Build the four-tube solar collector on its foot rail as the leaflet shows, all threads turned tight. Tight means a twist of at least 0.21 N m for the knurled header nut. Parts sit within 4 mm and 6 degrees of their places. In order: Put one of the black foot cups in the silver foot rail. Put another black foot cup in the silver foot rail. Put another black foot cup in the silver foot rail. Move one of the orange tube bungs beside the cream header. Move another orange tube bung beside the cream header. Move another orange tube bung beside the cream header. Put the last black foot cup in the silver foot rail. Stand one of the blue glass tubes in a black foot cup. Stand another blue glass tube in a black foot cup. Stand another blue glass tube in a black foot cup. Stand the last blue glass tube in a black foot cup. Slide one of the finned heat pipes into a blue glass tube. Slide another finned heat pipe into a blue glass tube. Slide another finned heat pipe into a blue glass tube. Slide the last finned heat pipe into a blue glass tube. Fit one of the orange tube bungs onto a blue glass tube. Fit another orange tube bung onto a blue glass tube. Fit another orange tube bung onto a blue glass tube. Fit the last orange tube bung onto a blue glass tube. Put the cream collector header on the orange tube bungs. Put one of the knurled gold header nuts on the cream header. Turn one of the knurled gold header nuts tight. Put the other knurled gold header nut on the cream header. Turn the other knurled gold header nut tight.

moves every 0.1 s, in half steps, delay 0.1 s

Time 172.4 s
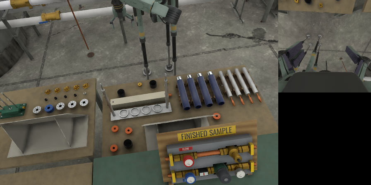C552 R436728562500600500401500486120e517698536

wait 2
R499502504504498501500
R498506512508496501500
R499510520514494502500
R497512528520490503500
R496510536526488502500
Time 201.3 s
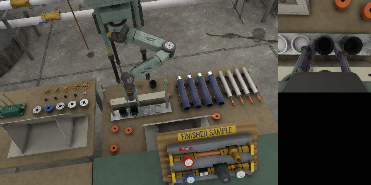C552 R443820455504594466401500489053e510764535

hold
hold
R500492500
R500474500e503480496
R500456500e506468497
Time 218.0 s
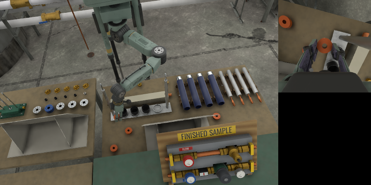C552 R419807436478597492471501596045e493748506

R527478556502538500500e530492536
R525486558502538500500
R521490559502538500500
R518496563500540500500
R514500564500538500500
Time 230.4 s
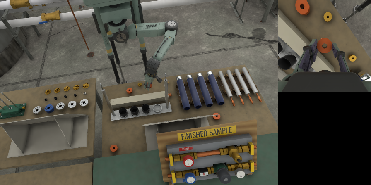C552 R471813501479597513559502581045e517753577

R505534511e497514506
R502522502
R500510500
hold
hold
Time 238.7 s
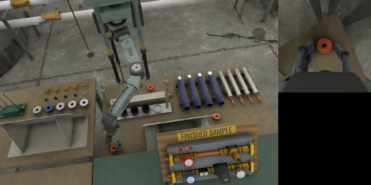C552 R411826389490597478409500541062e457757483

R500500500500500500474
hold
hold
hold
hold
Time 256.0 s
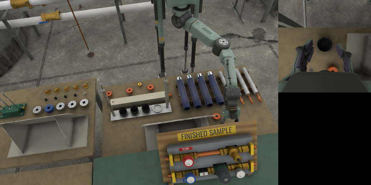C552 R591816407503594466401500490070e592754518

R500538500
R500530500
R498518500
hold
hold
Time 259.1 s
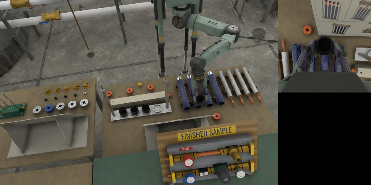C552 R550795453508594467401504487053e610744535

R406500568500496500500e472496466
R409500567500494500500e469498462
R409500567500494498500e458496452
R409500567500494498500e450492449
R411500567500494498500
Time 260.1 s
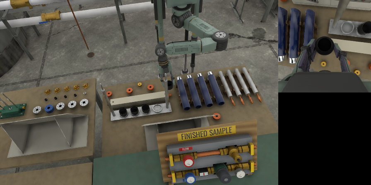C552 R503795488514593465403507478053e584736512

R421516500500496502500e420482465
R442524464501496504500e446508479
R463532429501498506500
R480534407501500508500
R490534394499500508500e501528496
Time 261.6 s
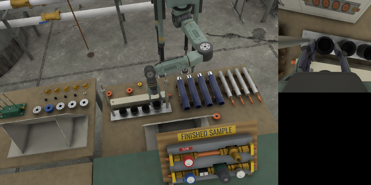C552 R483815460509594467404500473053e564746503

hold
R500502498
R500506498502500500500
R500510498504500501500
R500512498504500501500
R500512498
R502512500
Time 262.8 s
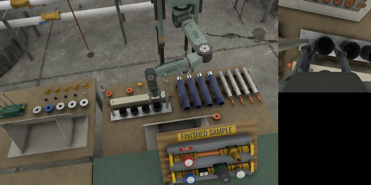C552 R483820459509595469404500473053e564749503

hold
hold
R500502500502500500510
hold
hold
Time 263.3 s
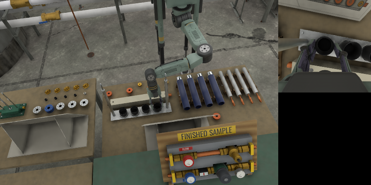C552 R483820459509595469404500473058e564750503

hold
R500494500
R500476500e502480500
R500456500e500468498
R500448500
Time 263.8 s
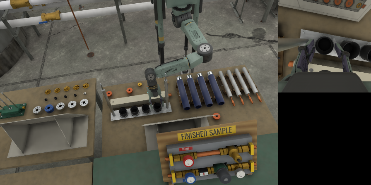C552 R483817459509595469404500473063e564749503

R500456500
R500472500
R500492500
hold
hold
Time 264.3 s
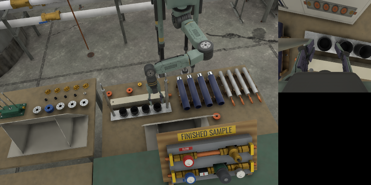C552 R483810459509595470404500473063e564744503

R502500531508502501497
R506498561516506502500
R520494581524506505500e541506513
R537494586529506506500e554506519
R559496576531506508500
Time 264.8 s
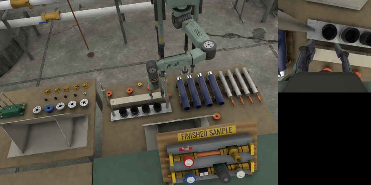C552 R486809472505598481403501476060e569745504

R574498566533508508500
R586496554533508508500
R591498544533506508500e580516551
R594500536533506506500
R595500529531508506500
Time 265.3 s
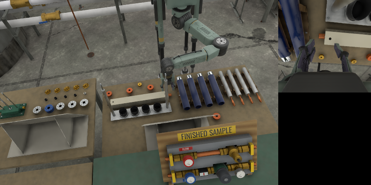C552 R506808487498600508402499482060e589750515

R594498520530508504500
R585498513528508502500
R567498509524508501500e525496523
R548500504518506500500e515478512
R526500501e507472505
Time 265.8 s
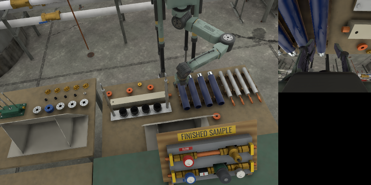C552 R527808491495595532401499489060e601753525

R510500499e502474500
hold
hold
hold
hold
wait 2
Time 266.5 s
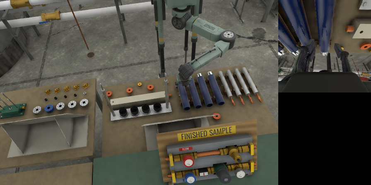C552 R529808491496594534401500489060e602748526

R500498500
hold
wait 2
R500526500e498508500
R500550500e498516500
R500562502502500500500
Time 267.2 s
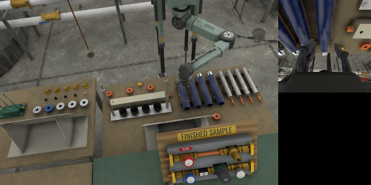C552 R529809491496594534401500489060e602748526

R502556502
R500542500
R500534500
R500520500
R500508500
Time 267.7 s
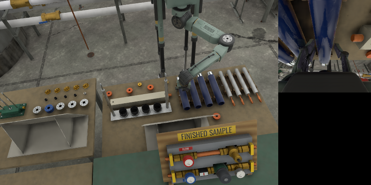C552 R529822491496594535401500489060e601755526

hold
R500500500500500500476
hold
hold
hold
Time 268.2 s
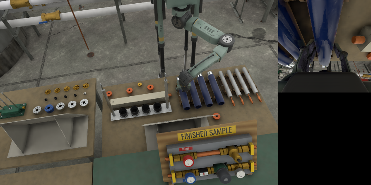C552 R529823491496594535401500489053e601755526

hold
hold
hold
hold
hold
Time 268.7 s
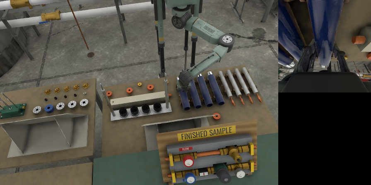C552 R529823491496594535401500490046e601755526

hold
R500466500
R498432502498500500500
R487412508494504499500e504450499
R469418520490506501500e499450496
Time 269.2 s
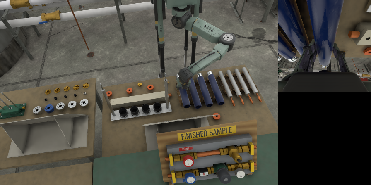C552 R529814491496594534401500490046e602752526

R445436533482510500500
R428458545476514499500
R417472550472516498500
R411474547470516500500
R407474534467516502500e447466457
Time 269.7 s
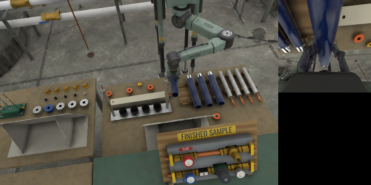C552 R512801501500599514400500501046e598742522

R405474518466514502500e436460453
R406476496465510504500e424464452
R404478475465508504500e419472453
R407476456465506506500e418468461
R412482444465506506500
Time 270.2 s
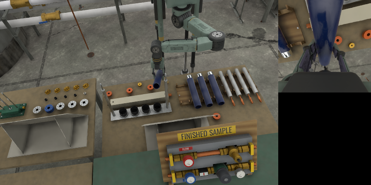C552 R487795502499599483401501511046e580733510

R414480434465504507500
R414478430465504507500
R414478430465504507500e428482481
R418480433465502506500e425480484
R414480430465502507500e425486486
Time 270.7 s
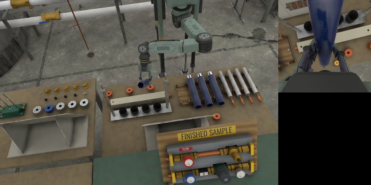C552 R464790485493589454401499515046e561728503

R418484431465504507500e433498489
R421484429465506508500e437502492
R419484427465506507500e432502495
R421486427465506506500e432504497
R421488425463506505500e436512498
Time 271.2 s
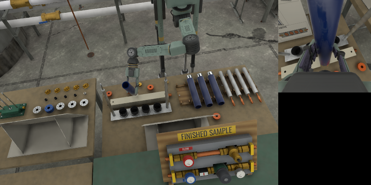C552 R442786467485570430402499519046e542727500

R427488428465506507500e437514500
R432490433467506508500e445518501
R446500447473506505500e453520502
R463512461481504504500
R483524476490502503500
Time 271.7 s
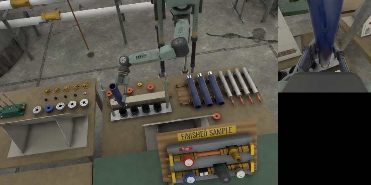C552 R424784452478548415403500525046e526730501

R498530488
R503522494
R502510498
hold
hold
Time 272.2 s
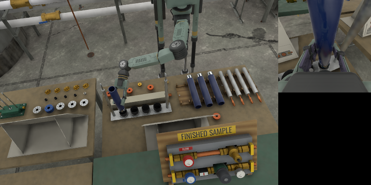C552 R423789450477545414403499525046e523735500

hold
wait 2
R502504498
R502508498
R502510498
R502508500
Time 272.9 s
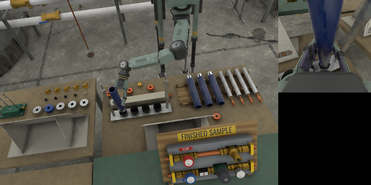C552 R423790449478545414403499525046e523736500

R500508500
R500508500e492498501
R500508500e492498501
R500504500
R498504498
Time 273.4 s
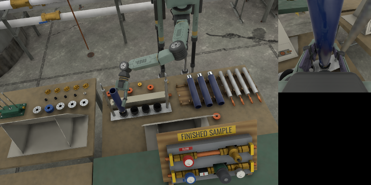C552 R423793449478545414403500525046e523736500

R499502494
R499502496
R500502498
R500504502498500500500
R501506504496500501500
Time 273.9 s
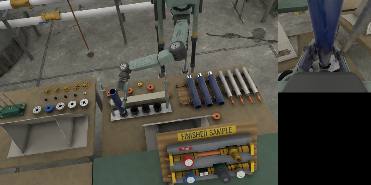C552 R423794448478545414403499525046e522737500

R501508508494500501500
R503506508492500501500
R501506508494500501500
R501508508494500501500
R501508508494500501500
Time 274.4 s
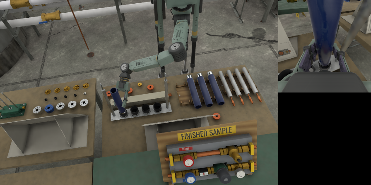C552 R423796450477541412403500525046e522739500

R501508506494500501500
R501508504494500501500
R501510504
R501510504496498501500
R502510502
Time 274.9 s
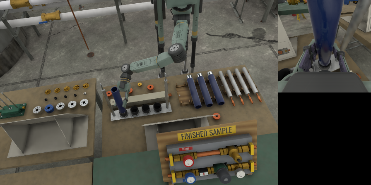C552 R423798452477536410403500525046e521742500

R502512502e494502501
R500506500
hold
hold
R500500500500502500511
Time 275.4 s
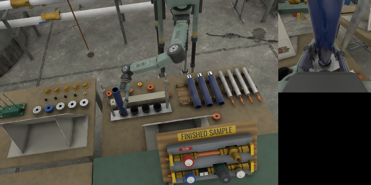C552 R424800452477535409403500524046e520743500

hold
R500500500500500500500
hold
hold
hold
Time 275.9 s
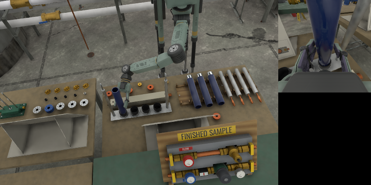C552 R424800452477535409403500525057e520743500

R504496515
R511486540
R515478556e508484499
R515476558e508480499
R510484544e502484500
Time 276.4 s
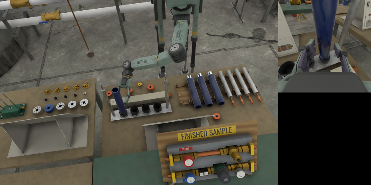C552 R426797461477535409403500525057e522741500

R505492521e500496500
hold
hold
hold
R533504506512498500503
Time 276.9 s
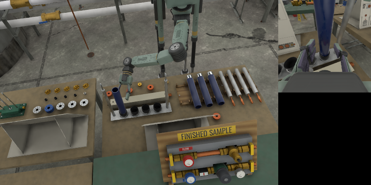C552 R427795465477535409403500525057e522739500

R569508515524496499500e568486493
R592510518533494498500e592478494
R600512521537494497500e601480499
R604512524541492495500e608484504
R606512524541492497500e607484512
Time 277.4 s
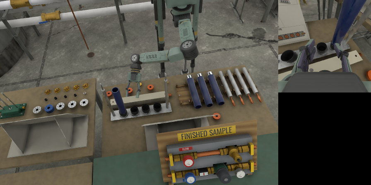C552 R446798469481556419402496520060e539736499

R606512524541492497500e611486518
R606514524541494497500e608490526
R604512524539494495500e601490531
R608512524541492495500e604492538
R606512524541492497500e599496543
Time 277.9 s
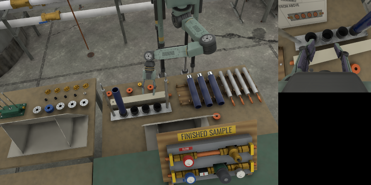C552 R474801475488581443401493512060e567733504

R604512524539494497500e594496549
R604512524539494497500e588500552
R606510524541492495500e582500553
R606508524541492495500e570502551
R604510526541494497500e566510553
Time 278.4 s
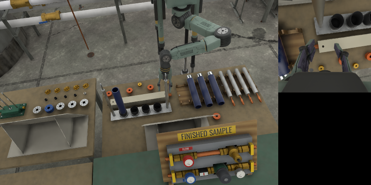C552 R501803481492596474400493503060e591733517

R606512526541494497500e560514552
R608512526541492497500e550512549
R604510524539492495500e539508541
R604508524539494495500e537506541
R602508525539494497500e528510534
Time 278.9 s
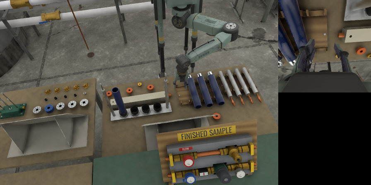C552 R528806488495600509400496495060e606735530

R594508522537494497500e519508525
R576506518529494496500e516504520
R551504513521498497500e507502509
R527502508
R512502502504500499500
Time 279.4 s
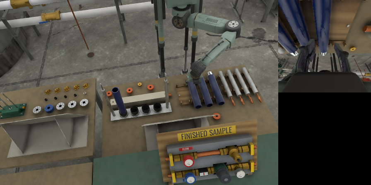C552 R547808493496594533400499490060e611737537

hold
hold
hold
R500526500
R502550500500498500500
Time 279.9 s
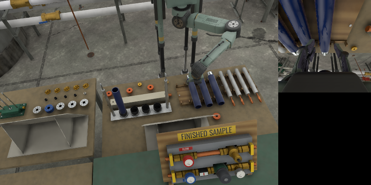C552 R548808493497594534400500490060e611737537

R502560502
R500554500
R500544500e499516494
R500534500
R500520500
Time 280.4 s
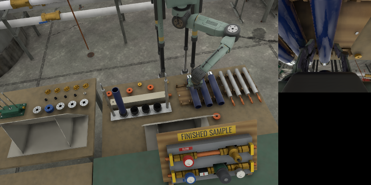C552 R548822493496594534401500489060e611744537

hold
hold
R500500500500500500476
hold
hold
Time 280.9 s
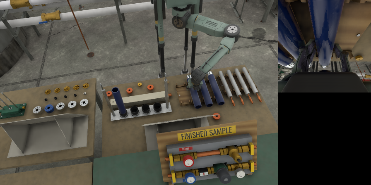C552 R548823493496594534401500489057e611745536

hold
hold
hold
hold
hold
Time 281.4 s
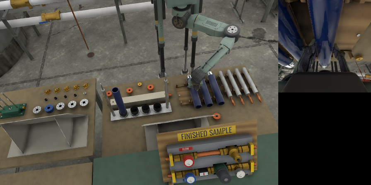C552 R548823493496594534401500489046e611745536

hold
hold
R500466502
R498430502
R487406506494502499500
